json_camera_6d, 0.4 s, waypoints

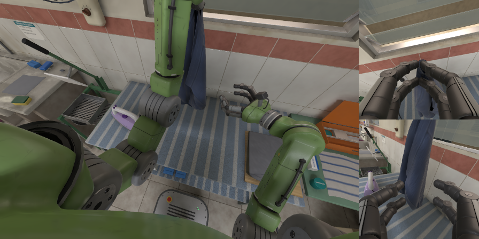R 195 -92 520, -51 -57 64, 80 -59 11, 53, tips 18 -34 147, 18 34 147, -18 35 147, -18 -34 146. L 46 -378 417, 21 -44 87, 91 41 -2, 0, tips 18 7 147, 18 -7 148, -18 -4 147, -18 5 147. Base. Camera 1626, 0 -55 -83
{"right": {"position": [0.195, -0.092, 0.520], "rotation": [-0.323, -0.567, -0.758, 0.798, -0.594, 0.105], "gripper": 0.053, "thumb": [0.018, -0.034, 0.147], "index": [0.018, 0.034, 0.147], "middle": [-0.018, 0.035, 0.147], "ring": [-0.018, -0.034, 0.146]}, "left": {"position": [0.046, -0.378, 0.417], "rotation": [0.354, -0.799, -0.486, 0.911, 0.413, -0.015], "gripper": 0.000, "thumb": [0.018, 0.007, 0.147], "index": [0.018, -0.007, 0.148], "middle": [-0.018, -0.004, 0.147], "ring": [-0.018, 0.005, 0.147]}, "base": [0.000, 0.000, 0.000]}

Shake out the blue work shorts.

{"right": {"position": [0.195, -0.092, 0.520], "rotation": [-0.323, -0.567, -0.758, 0.798, -0.593, 0.104], "gripper": 0.053, "thumb": [0.018, -0.035, 0.147], "index": [0.018, 0.035, 0.147], "middle": [-0.018, 0.035, 0.147], "ring": [-0.018, -0.034, 0.146]}, "left": {"position": [0.046, -0.379, 0.416], "rotation": [0.352, -0.798, -0.489, 0.911, 0.412, -0.016], "gripper": 0.000, "thumb": [0.018, -0.027, 0.125], "index": [0.018, 0.039, 0.112], "middle": [-0.018, 0.039, 0.113], "ring": [-0.018, -0.038, 0.113]}, "base": [0.000, 0.000, 0.000]}
